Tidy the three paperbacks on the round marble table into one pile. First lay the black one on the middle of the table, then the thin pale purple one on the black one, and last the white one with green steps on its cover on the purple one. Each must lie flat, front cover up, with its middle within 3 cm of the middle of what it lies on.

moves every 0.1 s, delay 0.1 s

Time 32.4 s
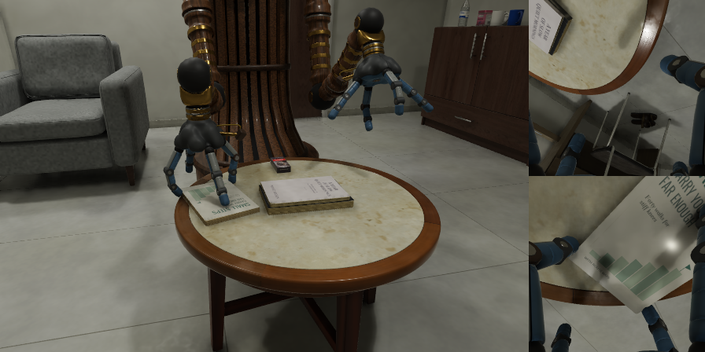C523 R455596462500600500415500447131t500421679i633500668m500571679r375500672e448555562 L580560493510588454485547587156t500588679i646500657m500412679r354500657e554563604

R476499498500482500500
R476499497500482501500
R477500496500482501500
R478499495500482500500
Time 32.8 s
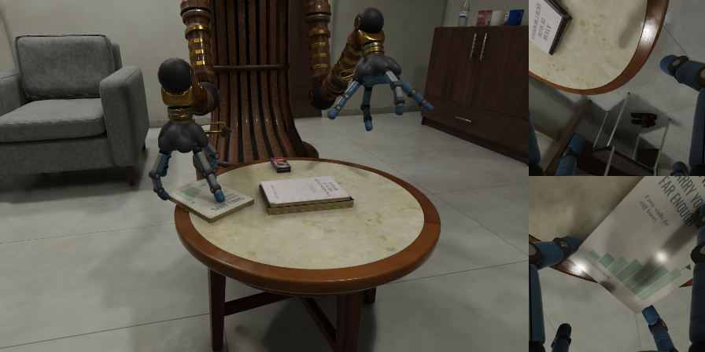C523 R444596461500600500433500425131t500420679i633500668m500571678r375500672e443555561 L580560493510588454485547587156t500588679i646500657m500412679r354500657e554563604

R479499495500482500500
R479499494499482500500
R480499494499481500500
R481499493500481500500
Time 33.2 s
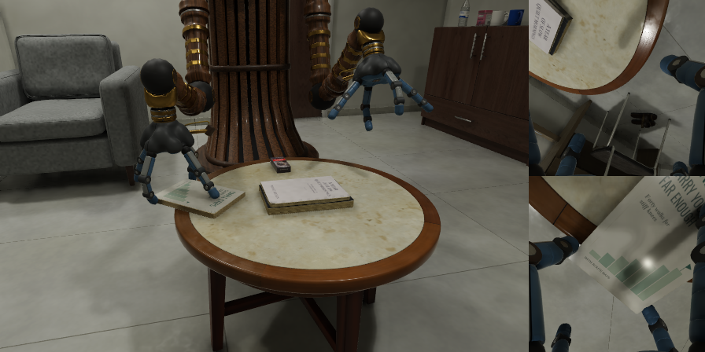C523 R434596458500600500457500410131t500420679i634500668m500571678r375500672e439555558 L580560493510588454485547587156t500588679i646500657m500412679r354500657e554563604

R482499493500482500500
R483499493500483500500
R485499494499485501500
R489499496499489501500
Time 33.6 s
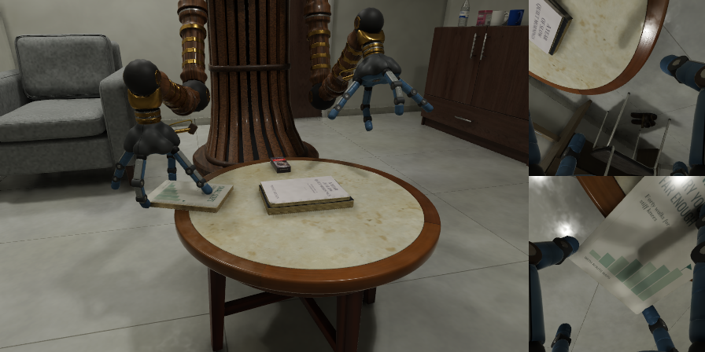C523 R427596455501600501484501401131t500421679i634500668m500571678r375500672e435553555 L580560493510588454485547587156t500588679i646500657m500412679r354500657e554563604

R493499498500493500500
R497499499500496500500
hold
hold
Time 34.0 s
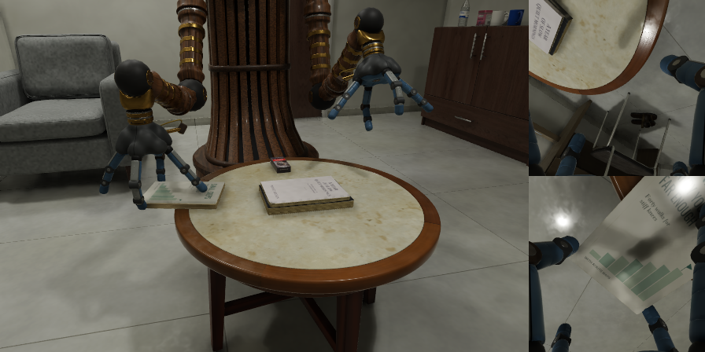C523 R423596454501600500497500400131t500421679i634500668m500571678r375500672e433552554 L579560493510588454485547587156t500588679i646500657m500412679r354500657e554563604

Rt500504500m500495500r501500501
Rt500501500m500498500r501500500
Rt500499500m500501500r499500500
Rt500498500m500501500r499500500
Rt500498500m500502500
Rt500497500m500502500r501500500
Rt500495500i502500498m500507500r497500498
Rt500494500i507500494m500511500r488500492
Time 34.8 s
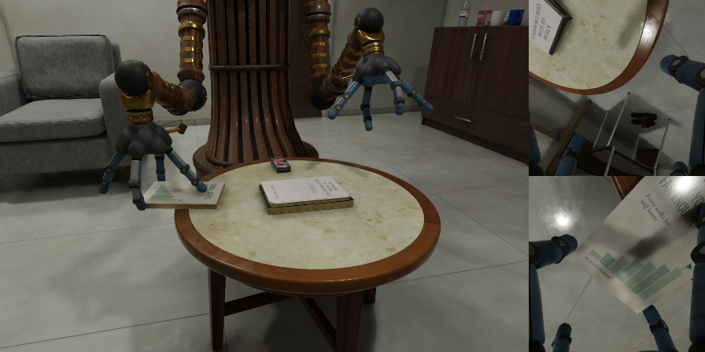C523 R423596454500600500497500400137t500417679i634500668m500574679r375500673e433552554 L579560493510588454485547587156t500588679i646500657m500412679r354500657e554563604

R500499500t500497500i506500495r485500490
Rt500501500r486500490
Ri506500495r489500492
Ri512500489
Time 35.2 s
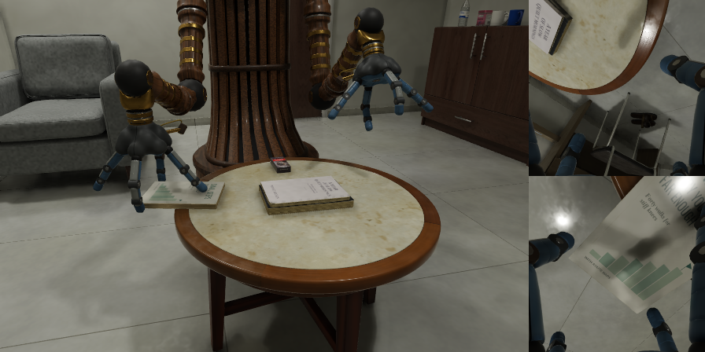C523 R423596454500600500497500400150t500414679i635500667m500584679r360500663e433552554 L580560493510588454485547587156t500588679i646500657m500412679r354500657e554563604

R501499501t500501500r496500496
R508499501500500499500
R516499501i509500492r499500499
R521499500500500498500i505500496
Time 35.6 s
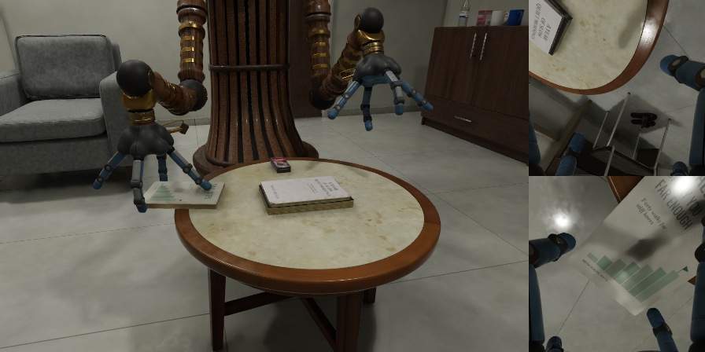C523 R425596454501600500497500400149t500415679i641500662m500584679r355500658e433552554 L579560493510588454485547587156t500588679i646500657m500412679r354500657e554563604

R523499500i505500496
R524498501499501498500i503500497
R523499501499501497500
R517501501500501496500
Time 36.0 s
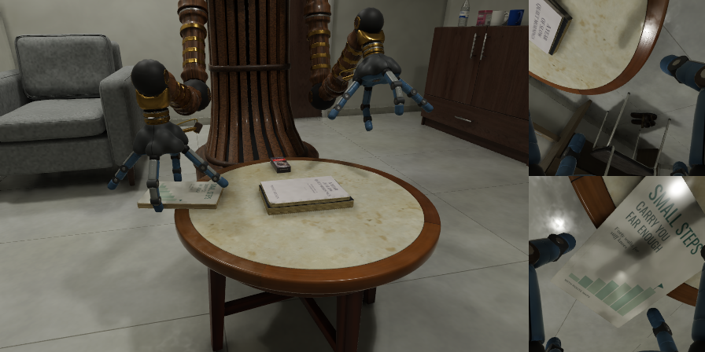C523 R436596454504600500496500400149t500415679i644500659m500584679r354500658e436553554 L580560493510588454485547587156t500588679i646500657m500412679r354500657e554563604

R511502500500500496500i503500497
R505503500500500496500
R501503500500500496500
hold
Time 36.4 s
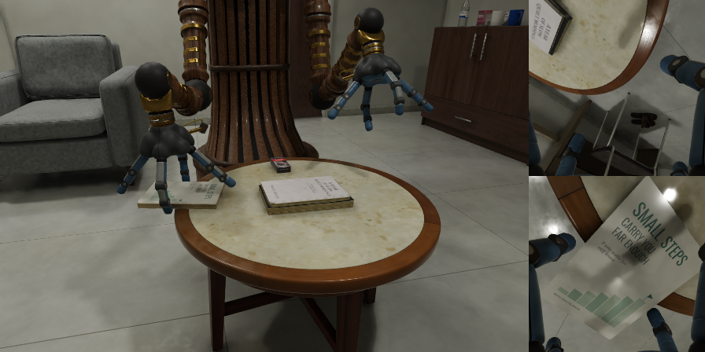C523 R440598454509600500495500400149t500415679i643500660m500584679r354500658e437553555 L580560493510588454485547587156t500588679i646500657m500412679r354500657e554563604

hold
R500499501
hold
Rt500503500i503500497m500497500
Rt500509500m500491500
Rt500512500m500487500
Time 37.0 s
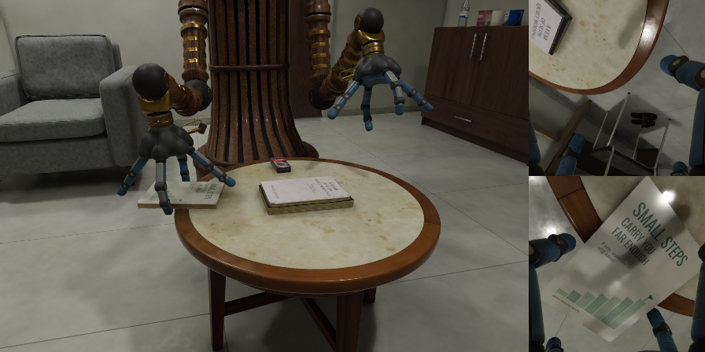C523 R440598453511599500495500400146t500417679i643500660m500583679r354500658e437553555 L580560493510588454485547587156t500588679i646500657m500412679r354500657e554563604

Rm500489500
Rt500494500m500495500
Rt500499500i503500497m500491500r501500501
Rt500512499i499500500m500475497r506500505
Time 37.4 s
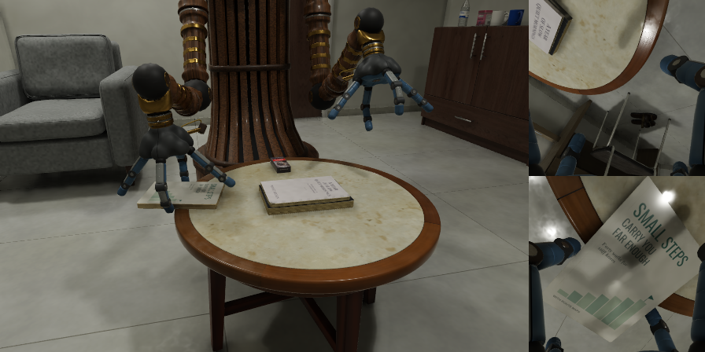C523 R440598453511599500495500400134t500421679i642500661m500574679r354500658e437553555 L580560493510588454485547587156t500588679i646500657m500412679r354500657e554563604

Rt500527497i496500503m500461492r507500506
Rt500530496i494500505m500460490r508500506
Rt500533495i495500504m500457489r508500506
Rt500532495i496500503m500458489r508500506
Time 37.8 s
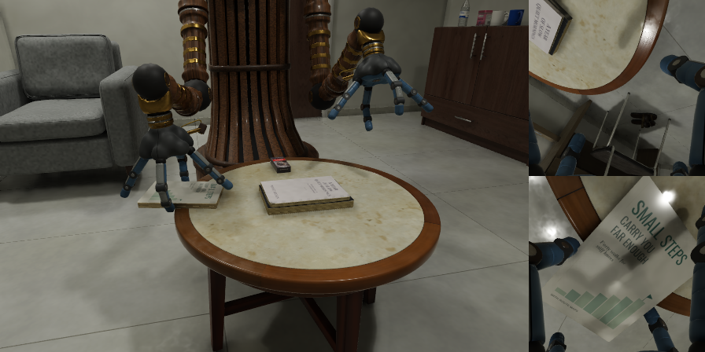C523 R440598454511599500495500400128t500422679i634500667m500570678r362500664e437553555 L580560493510588454485547587156t500588679i646500657m500412679r354500657e554563604

Rt500530496i496500503m500459490r508500505
Rt500529496m500461491r508500505
Rt500528496m500462491r508500505
Rt500527497i498500501m500463492r508500505
